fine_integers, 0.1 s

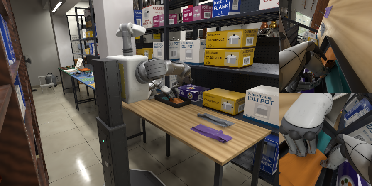R 680 219 48, 10 -14 -99, 6 99 -14, 17, tips 15 28 134, 16 75 136, 7 47 80, -11 43 71. L 609 214 42, 50 -12 -86, 0 99 -14, 17, tips 15 -27 134, 16 -74 135, 7 -47 80, -11 -43 71. Base. Camera -496 -1018 597, 50 82 -28, 84 -53 -6
68013,21882,4759,776,30324,-2145,1680,1476,2760,13446,1605,7465,13596,668,4655,7961,-1084,4316,7124,60863,21418,4192,-525,26109,-1773,1705,1472,-2725,13425,1642,-7397,13536,666,-4702,7996,-1069,-4332,7102,0,0,0

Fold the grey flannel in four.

68023,22078,4792,780,30322,-2144,1666,1484,2770,13447,1580,7404,13589,660,4681,7956,-1077,4362,7075,60874,21620,4235,-527,26108,-1778,1681,1493,-2678,13444,1622,-7359,13532,703,-4722,8028,-1067,-4332,7112,-3,4,-1
